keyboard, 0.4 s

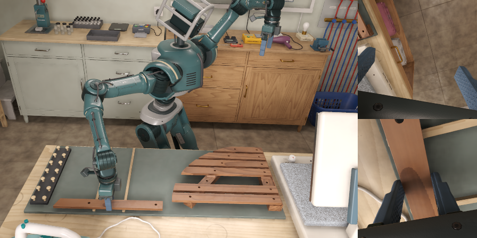R -210 915 805, 0 100 0, -2 0 100, 38. L 430 501 1388, 0 100 0, 48 0 88, 110. Base. Camera 952, 3 55 84, 100 -5 0

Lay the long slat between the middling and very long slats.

R> a1 r15 s1 x3
